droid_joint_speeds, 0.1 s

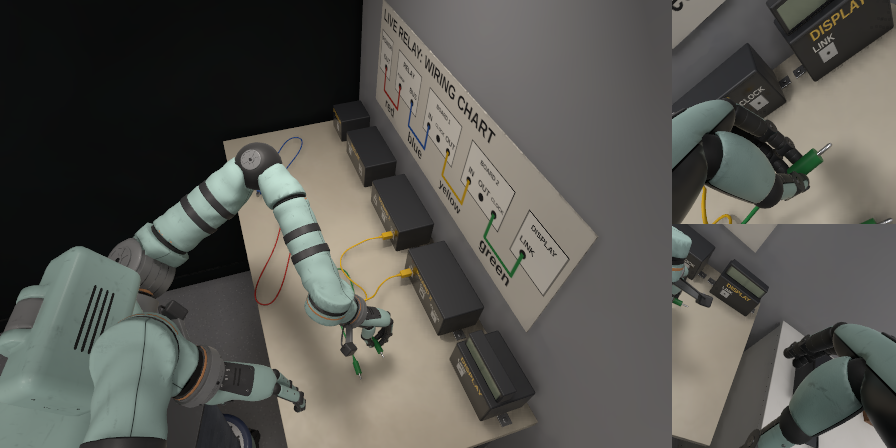R joints 147 58 -70 114 -120 123 -133, 403 -40 338, 0 0 -100, 100 0 0, 81, tips 13 -10 103, 18 89 104, 3 90 105. L joints 130 64 -113 113 -129 74 -89, 585 161 82, 2 -15 -99, -90 -44 5, 6, tips 13 -29 104, 19 -49 105, 3 -47 105. Torso joints 124. Base. Camera 510 -229 926, -1 65 -76, 100 1 -1

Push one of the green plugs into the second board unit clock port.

[0.00, 0.00, 0.00, 0.00, 0.00, 0.00, 0.00, 0.00, 0.000, 0.000, 0.000, 0.000, 0.000, 0.000, 0.000, 0.000, 0.000, -0.12, 0.07, 0.14, -0.18, 0.33, 0.09, 0.22, 1.00, 0.000, 0.000, 0.000, 0.000, 0.000, 0.000, 0.000, 0.000, 0.000, 0.000, 0.000, 0.000, 0.00]
